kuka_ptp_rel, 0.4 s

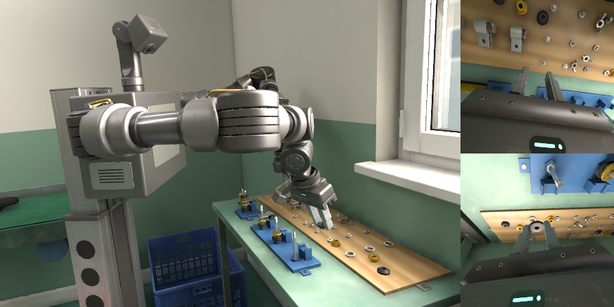R joints 93 25 -99 103 -65 -13 126, 571 -100 110, 30 24 -92, -65 76 -1, 27. L joints 109 25 -122 115 -64 -1 19, 498 212 100, 12 5 -99, 39 -92 0, 35. Torso joints 676. Base. Camera 481 -899 455, -17 97 -19, 98 16 -7

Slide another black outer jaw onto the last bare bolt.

R: PTP_REL {A1 1.37, A2 0.58, A3 -1.52, A4 12.65, A5 -2.46, A6 -4.54, A7 13.79}
R: GRIP(0.0)
L: PTP_REL {A1 -3.70, A2 6.26, A3 -2.75, A4 -8.12, A5 2.55, A6 3.84, A7 -11.41}
